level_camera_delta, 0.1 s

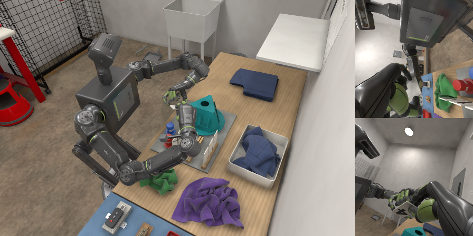R -22 701 766, -24 50 83, 16 -82 54, 0, tips 15 41 123, 24 52 125, 6 52 125, -10 40 62, -21 40 56. L -41 756 842, -14 73 -66, 97 25 7, 27, tips 15 -19 107, 16 -76 107, 6 -45 63, -10 -43 56, -22 -42 51. Base. Camera 1020, -3 70 71, 100 4 0

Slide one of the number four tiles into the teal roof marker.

R500500499500500500500t507542472i494477487m498478485r500500497l500500499 L500500501500500500485t500493498i501509497m500500501r500500500l501500501 B500500500
